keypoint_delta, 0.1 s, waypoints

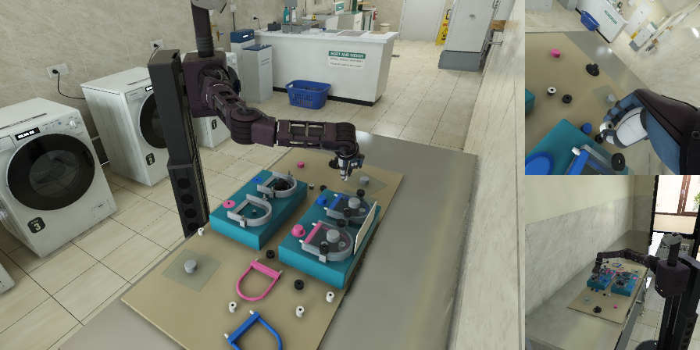R 239 545 823, 0 100 0, 55 0 83, 10, tips 13 26 104, 20 48 106, 5 49 105, -9 35 47, -18 35 43. Base. Camera 691, -2 55 84, 100 5 0

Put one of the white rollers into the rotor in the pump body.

R447501510503500507492501491t501511497i498493498m499493497r501499501l501499501 B500499500
